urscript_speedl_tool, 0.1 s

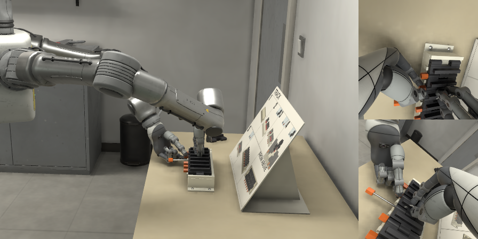R 82 581 1521, 0 100 3, -3 -3 100, 3, tips 17 40 134, 26 59 136, 7 59 135, -11 47 60. L 31 604 1540, 71 27 -65, 4 -94 -34, 0, tips 17 -38 134, 18 -59 135, 7 -47 76, -11 -44 68. Base. Camera 645, 1 30 96, 100 -2 0

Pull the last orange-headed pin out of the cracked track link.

speedl(in_tool([0.000, 0.000, 0.000, 0.00, 0.00, 0.00]), a=5) # right
rq_move(255) # right
set_thumb([0.000, 0.000, 0.000]) # right
set_index([0.000, 0.000, 0.000]) # right
set_middle([0.000, 0.000, 0.000]) # right
set_ring([0.000, 0.000, 0.000]) # right
speedl(in_tool([-0.020, 0.000, -0.019, 0.00, 0.00, 0.00]), a=5) # left
rq_move(255) # left
set_thumb([0.000, 0.000, 0.000]) # left
set_index([0.000, 0.000, 0.000]) # left
set_middle([0.000, 0.000, 0.000]) # left
set_ring([0.000, 0.000, -0.014]) # left
set_base([0.000, 0.000, 0.00])
